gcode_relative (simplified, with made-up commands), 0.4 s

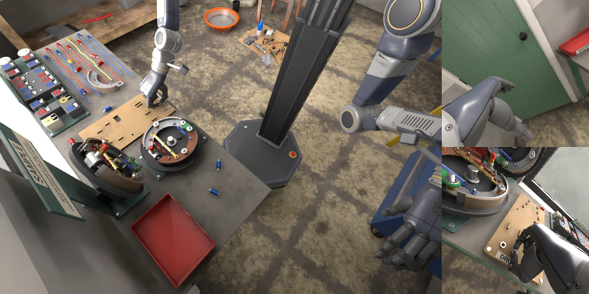R 403 -362 3, 0 1 -100, 99 -14 0, 3, tips 17 33 107, 19 56 109, 6 45 63, -10 43 56, -22 42 51. L 442 404 163, 29 0 -96, -96 0 -29, 96, tips 15 12 123, 21 -106 124, 4 -106 125, -13 -107 122, -28 -104 102. Base. Camera 700 138 640, -40 -27 -88, -59 81 2

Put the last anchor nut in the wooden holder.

T1 G91 G1 X0.2 Y0.3 Z-5.1 A0.0 B0.0 C0.0 S0.0
T2 G91 G1 X0.0 Y0.4 Z-0.2
